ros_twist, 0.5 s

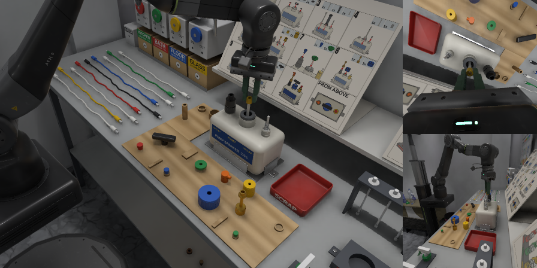R 610 -332 992, 0 0 -100, -40 92 0, 16. Base. Camera -50 -762 1510, 56 52 -65, 69 -73 1

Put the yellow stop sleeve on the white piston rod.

twist: {linear: {x: 0.000, y: 0.000, z: -0.078}, angular: {x: 0.00, y: 0.00, z: 0.00}}
gripper: {position: 0.011}
cmd_vel: {linear: {x: 0.000, y: 0.000}, angular: {z: 0.000}}
